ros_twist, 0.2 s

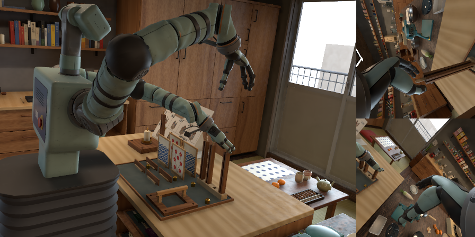R 379 -408 525, 0 0 -100, 100 0 0, 81, tips 13 -10 103, 18 89 104, 3 89 105. L 584 -189 227, 71 1 -71, -1 100 0, 33, tips 13 -16 105, 18 -62 105, 3 -62 105. Base. Camera -240 -1074 664, 53 81 -27, 85 -53 8

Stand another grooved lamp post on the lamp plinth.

right_twist: {linear: {x: 0.000, y: 0.000, z: 0.000}, angular: {x: 0.00, y: 0.00, z: 0.00}}
right_gripper: {position: 0.081}
right_thumb: {thumb_x: 0.000, thumb_y: 0.000, thumb_z: 0.000}
right_index: {index_x: 0.000, index_y: 0.000, index_z: 0.000}
right_middle: {middle_x: 0.000, middle_y: 0.000, middle_z: 0.000}
left_twist: {linear: {x: -0.006, y: 0.007, z: -0.074}, angular: {x: 0.00, y: 0.00, z: 0.00}}
left_gripper: {position: 0.033}
left_thumb: {thumb_x: 0.000, thumb_y: 0.000, thumb_z: 0.000}
left_index: {index_x: 0.000, index_y: 0.000, index_z: 0.000}
left_middle: {middle_x: 0.000, middle_y: 0.000, middle_z: 0.000}
cmd_vel: {linear: {x: 0.000, y: 0.000}, angular: {z: 0.00}}
